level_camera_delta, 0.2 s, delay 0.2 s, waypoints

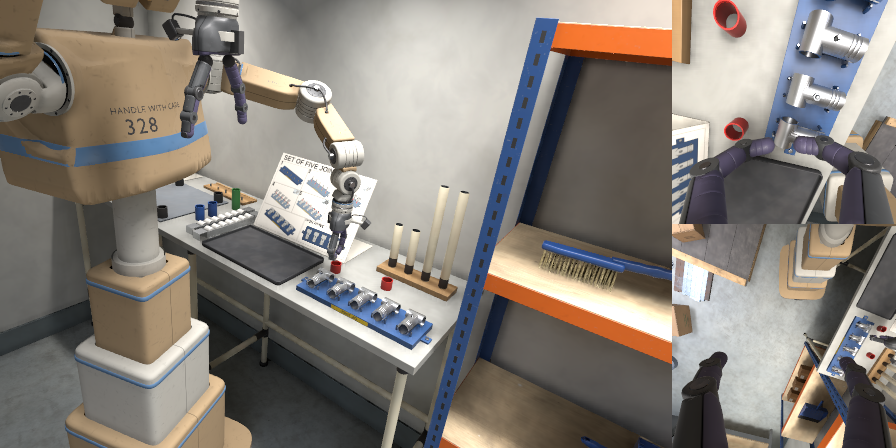R -172 130 672, 0 100 0, 33 0 95, 126, tips 0 -74 146, 0 74 147. L 60 570 1102, 0 100 1, -33 0 -95, 19, tips 0 18 130, 0 -17 131. Base. Camera 670, 4 39 92, 99 -10 0

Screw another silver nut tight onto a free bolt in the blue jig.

R498498509499500500500 L498500506500500501501t500500501i500500500 B434550600
